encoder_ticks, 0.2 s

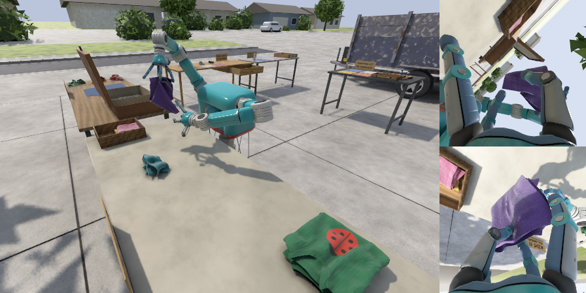R joints 153 32 -112 55 -30 87 148, 475 -6 404, 23 22 -95, 15 95 26, 2, tips 0 -5 124, 75 0 122, 0 11 126, -83 0 119. L joints 97 86 -94 122 24 25 -19, 445 129 209, 21 -97 -15, 98 22 -1, 40, tips 0 27 123, 95 0 110, 0 -27 123, -96 0 108. Torso joints 298. Base. Camera 892 1174 640, -50 -72 -49, -82 58 -1
3786,2414,770,2676,1710,3033,3732,2,0,-5,124,75,0,122,0,11,126,-83,0,119,3150,3032,983,3440,2318,2333,1828,40,0,27,123,95,0,110,0,-27,123,-96,0,108,298,0,0,2048

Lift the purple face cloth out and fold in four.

3790,2408,750,2669,1723,3030,3821,0,0,13,112,75,0,122,0,-18,106,-84,0,118,3140,3029,1001,3453,2338,2306,1814,40,0,27,123,97,0,108,0,-27,123,-97,0,108,298,0,0,2048
